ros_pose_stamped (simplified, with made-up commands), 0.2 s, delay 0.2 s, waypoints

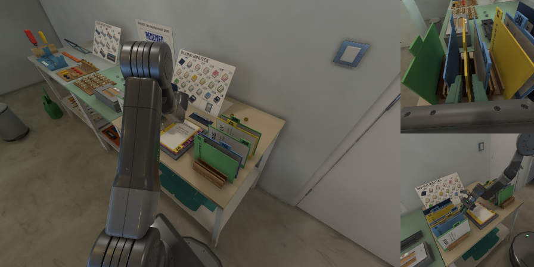R 607 -419 903, 86 11 -51, 11 -99 -4, 18. Base. Head -44 45. Camera -110 -59 1462, 50 -49 -71, -70 -72 0
pose: {position: {x: 0.6075, y: -0.4194, z: 0.9033}, orientation: {x: -0.867, y: -0.039, z: -0.495, w: 0.043}}
gripper: {position: 0.0184}
base: {forward: 0.0000, left: 0.0000, turn_left: 0.000}
head: {pan: -0.773, tilt: 0.787}

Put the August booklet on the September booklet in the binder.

pose: {position: {x: 0.6191, y: -0.4174, z: 0.8966}, orientation: {x: -0.865, y: -0.037, z: -0.498, w: 0.042}}
gripper: {position: 0.0004}
base: {forward: -0.0001, left: -0.0002, turn_left: 0.001}
head: {pan: -0.763, tilt: 0.788}
